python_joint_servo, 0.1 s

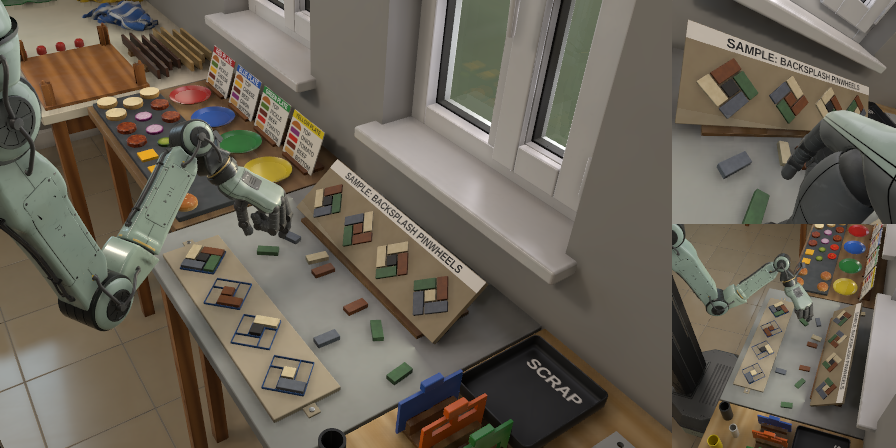R joints -31 9 115 -36 -104 58, 542 155 67, 5 4 -100, 76 -65 1, 34, tips 19 19 149, 19 93 150, 8 52 89, -13 48 80. Torso joints 669. Base. Camera 51 -879 930, 44 67 -60, 84 -53 1
arm.servo_j([-0.550, 0.152, 2.007, -0.623, -1.820, 1.019])
arm.gripper.move(0.034)
arm.move_thumb(0.019, 0.019, 0.149)
arm.move_index(0.019, 0.093, 0.150)
arm.move_middle(0.008, 0.052, 0.089)
arm.move_ring(-0.013, 0.048, 0.080)
torso.move(0.669)
base.move(0.000, 0.000, 0.000)

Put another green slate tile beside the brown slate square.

arm.servo_j([-0.547, 0.161, 1.994, -0.612, -1.806, 1.023])
arm.move_index(0.019, 0.092, 0.150)
arm.move_middle(0.008, 0.053, 0.089)
arm.move_ring(-0.013, 0.048, 0.079)
